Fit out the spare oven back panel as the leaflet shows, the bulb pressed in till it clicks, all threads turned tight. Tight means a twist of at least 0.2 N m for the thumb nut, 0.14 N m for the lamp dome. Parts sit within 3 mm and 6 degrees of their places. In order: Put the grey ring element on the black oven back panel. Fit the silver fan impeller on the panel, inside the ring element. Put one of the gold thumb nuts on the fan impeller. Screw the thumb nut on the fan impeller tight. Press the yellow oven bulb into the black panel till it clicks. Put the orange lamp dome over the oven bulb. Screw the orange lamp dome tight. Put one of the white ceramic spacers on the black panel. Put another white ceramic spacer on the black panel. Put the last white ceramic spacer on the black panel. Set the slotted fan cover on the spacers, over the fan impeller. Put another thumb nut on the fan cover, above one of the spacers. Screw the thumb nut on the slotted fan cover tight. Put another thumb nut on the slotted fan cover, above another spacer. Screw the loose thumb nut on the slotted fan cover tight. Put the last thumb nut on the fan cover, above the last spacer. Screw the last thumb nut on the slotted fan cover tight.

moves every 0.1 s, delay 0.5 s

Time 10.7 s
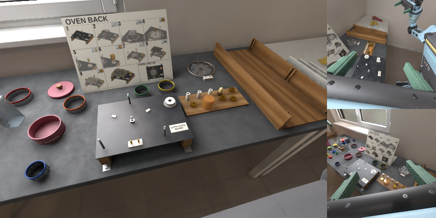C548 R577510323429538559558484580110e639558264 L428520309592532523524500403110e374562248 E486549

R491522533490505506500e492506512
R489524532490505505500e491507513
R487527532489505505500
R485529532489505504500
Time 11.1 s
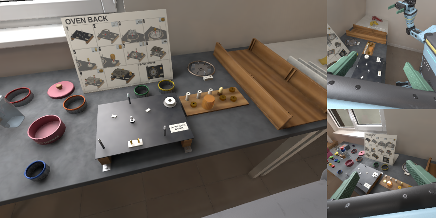C548 R575517336428538558563501577110e637560268 L428520309592532523524500403110e374562248 E486549

R484531532490505503500e490503514
R483533530490505502500e490501514
R482534529490505501500e490500514
R481535528491505500500e489501514
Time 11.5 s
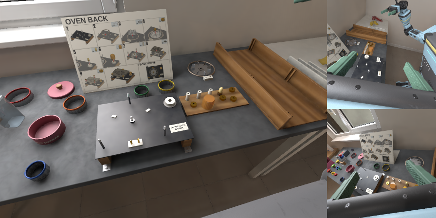C548 R571527351429541557568519571110e633563274 L428520309592532523524500403110e374562248 E486549

R481536526492506499500e489501513
R481536524492506498500e489499513
R482536522492505498500e488498514
R483537520493505497500e489496513
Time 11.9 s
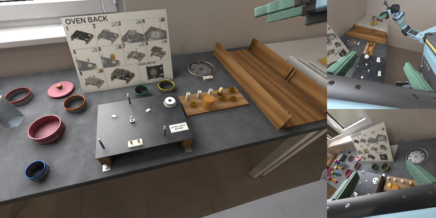C548 R564542365431547555571533562110e629564280 L428520309592532523524500403110e374562248 E486549

R484537519494505495500e489496512
R486535517495505494500e488495513
R488534516496505494500e488496512
R491532515497505494500e489494511
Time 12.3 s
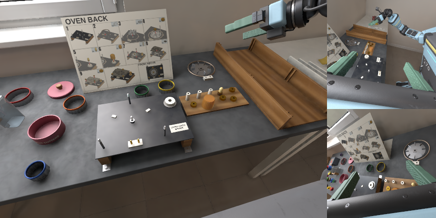C548 R557556375436554554576539552110e624564286 L428520309592532523524500403110e374562248 E486549

R493531514497505493500e490493510
R495529513498505493500e490493510
R497527512499505492500e490493509
R500523511500504492500e490492509
